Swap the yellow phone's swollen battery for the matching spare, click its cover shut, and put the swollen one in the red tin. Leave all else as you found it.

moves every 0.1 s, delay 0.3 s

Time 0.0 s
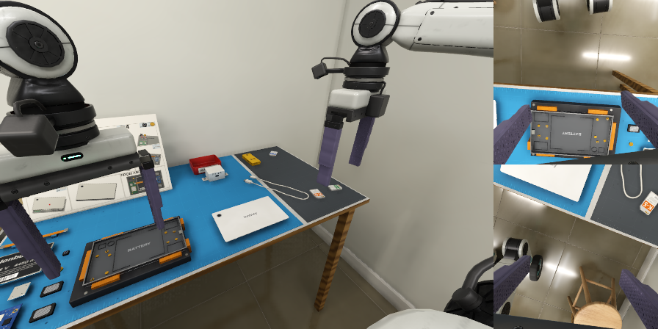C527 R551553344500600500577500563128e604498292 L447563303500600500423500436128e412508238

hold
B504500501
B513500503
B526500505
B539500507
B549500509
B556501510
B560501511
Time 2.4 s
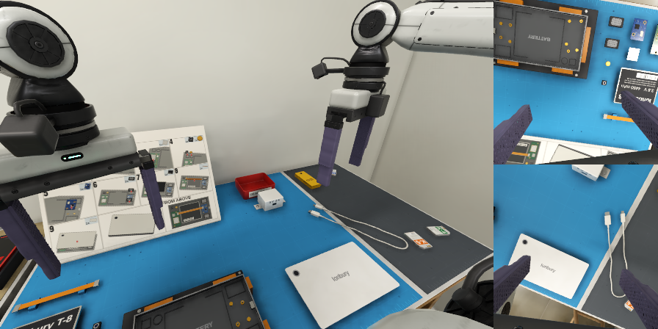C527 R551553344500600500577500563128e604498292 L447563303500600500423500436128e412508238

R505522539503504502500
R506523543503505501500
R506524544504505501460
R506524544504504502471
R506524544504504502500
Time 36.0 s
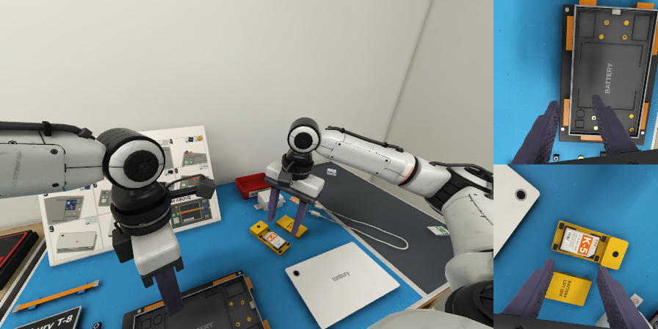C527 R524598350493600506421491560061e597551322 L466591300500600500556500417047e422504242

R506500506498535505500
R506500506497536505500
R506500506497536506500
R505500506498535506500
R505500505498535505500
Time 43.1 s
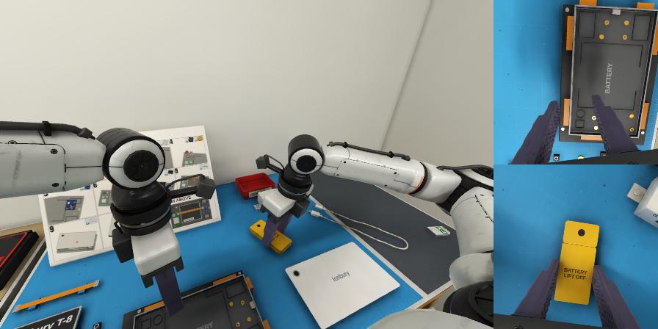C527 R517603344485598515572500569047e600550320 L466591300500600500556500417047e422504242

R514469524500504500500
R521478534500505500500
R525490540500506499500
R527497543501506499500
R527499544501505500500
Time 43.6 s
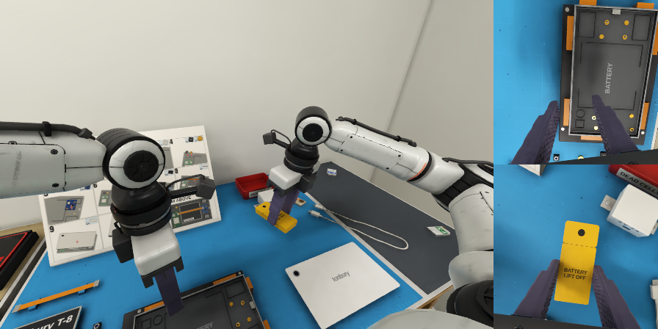C527 R522589352486598515575501566047e599549321 L466591300500600500556500417047e422504242

R528500544501506500500
R527501544501506500500
R527500544502506499500
R527500544502506499500
R527500544501506499500
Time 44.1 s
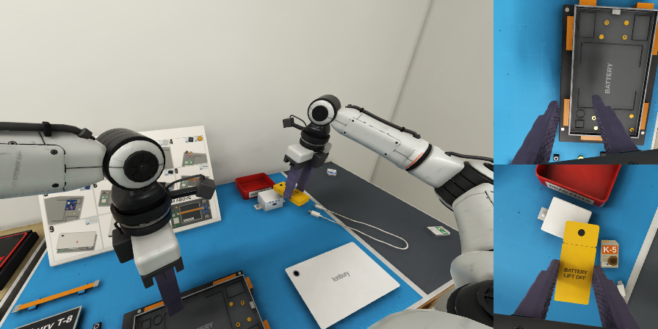C527 R537588376488598516582501557047e600548320 L466591300500600500556500417047e422504242

R527500544501506500500
R527500545501506500500e477500515
R526501544501506499500e474495515
R522505539502505499500
R519510532502505499500
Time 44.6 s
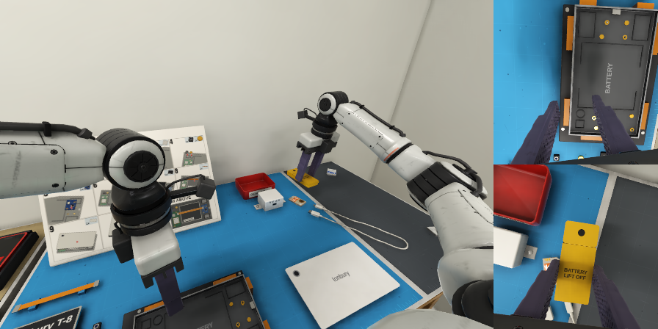C527 R552588400489598517588502548047e592551326 L466591300500600500556500417047e422504242

R514513523
R509515515501502498500
R505516509
R502517506501501500500
R502518504
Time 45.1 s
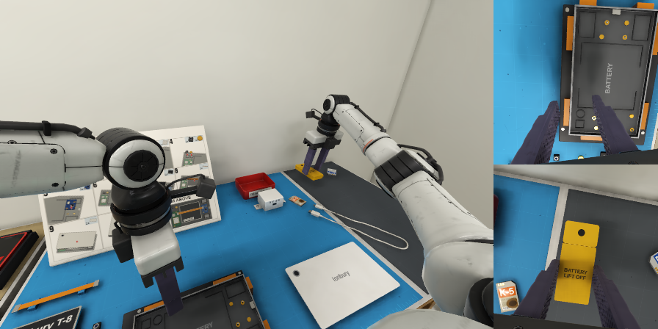C527 R562592416490598518591502541047e578548333 L466591300500600500556500417047e422504242

R501517502
R501512501
R501507501
R500503500
hold
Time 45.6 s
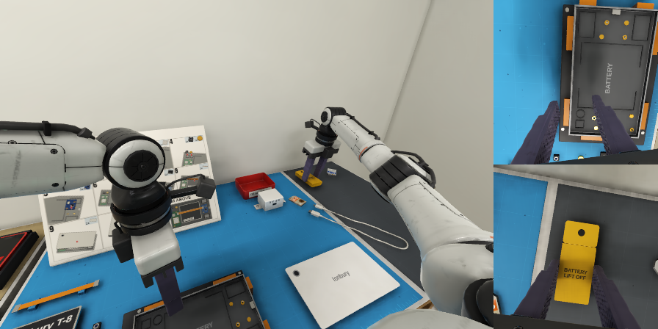C527 R563603420491598519592500540047e577551333 L466591300500600500556500417047e422504242

hold
hold
R500500500500500500514
hold
hold
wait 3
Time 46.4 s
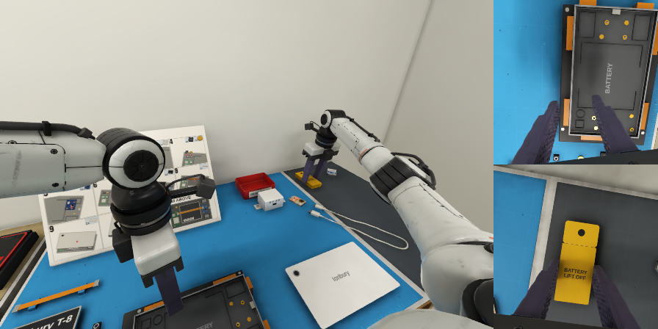C527 R563604420491598519592500540047e577552333 L466591300500600500556500417047e422504242

R499496498
R496487494
R490482486500496500486
R482485475500491500500
R478491466500488500500
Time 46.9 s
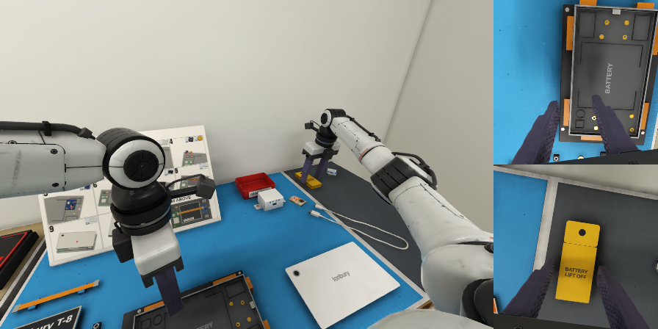C527 R563602419491598519592500540061e578552333 L466591300500600500556500417047e422504242

R474496460499487500500
R473499459499486500500
R474502461499485500500
R478504468499488501500
R484506477499493501500
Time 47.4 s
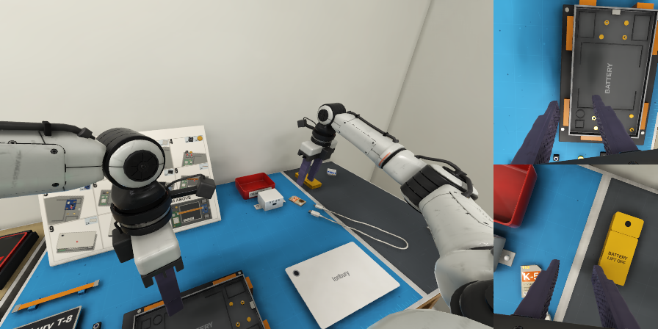C527 R552597403489598518582499557047e590553327 L466591300500600500556500417047e422504242

R491506486499497501500
hold
R499501499
hold
hold
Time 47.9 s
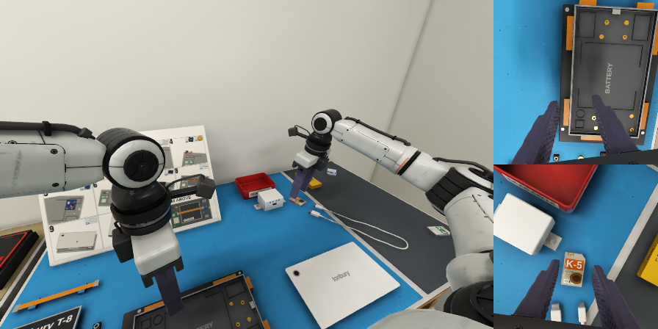C527 R544599389486598516573499568047e598551322 L466591300500600500556500417047e422504242

R500506500
R499512500
R499514500
R500511500
R500508500
R500506500
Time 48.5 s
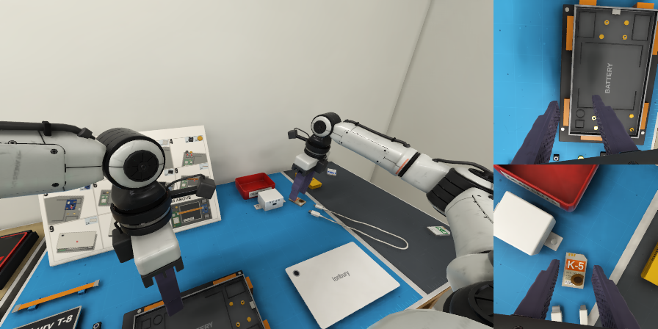C527 R543601389486598515573500568047e598552321 L466591300500600500556500417047e422504242

hold
hold
R500500500500500500495
hold
hold
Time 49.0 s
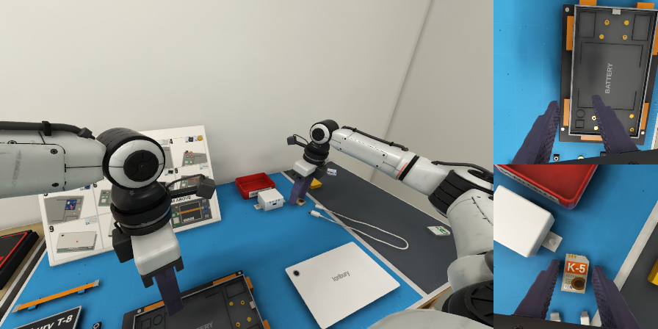C527 R543606389486598515573500568047e599552321 L466591300500600500556500417047e422504242

hold
R500500500500500500495
hold
R500500500500500500495
hold
R500500500500500500495
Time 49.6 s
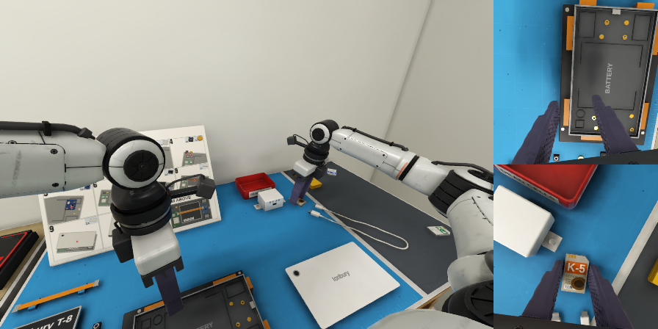C527 R543606389486598515573500568037e599552321 L466591300500600500556500417047e422504242

hold
R500500500500500500495
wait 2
R499490500
R497479502
R488471506e484502512
R478470511e472505519
R468477516e461506524
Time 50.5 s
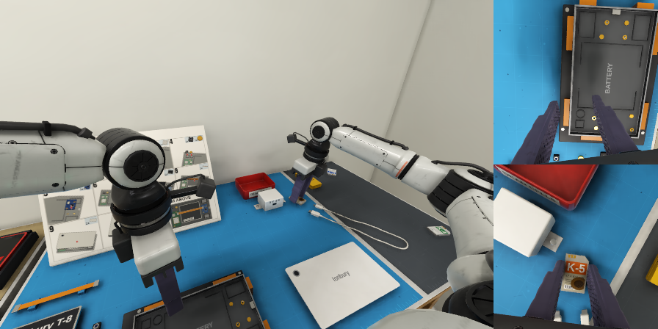C527 R543603389486598515573500568033e599552321 L466591300500600500556500417047e422504242

R461488519
R458495521
R458498521
R459498521
R462499519
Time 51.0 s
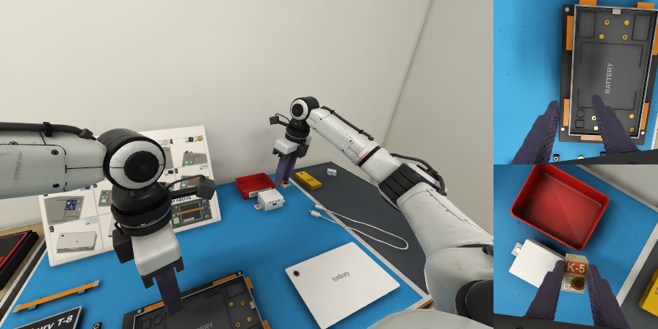C527 R527591397486598515573500568033e581554331 L466591300500600500556500417047e422504242

R470499515
R480500511
R491500506
R497500502
hold
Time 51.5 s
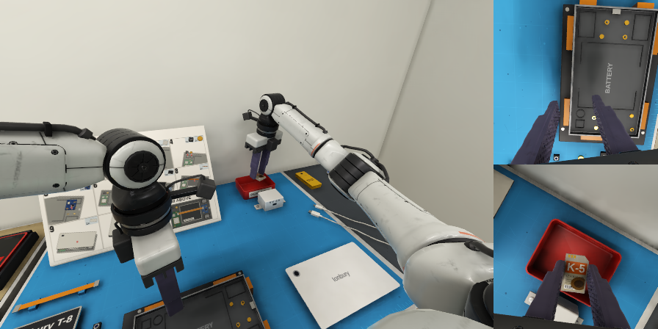C527 R507590407486598515573500568033e557552338 L466591300500600500556500417047e422504242

hold
R500509503
R499517505
R499522504
R499523502
R500521501
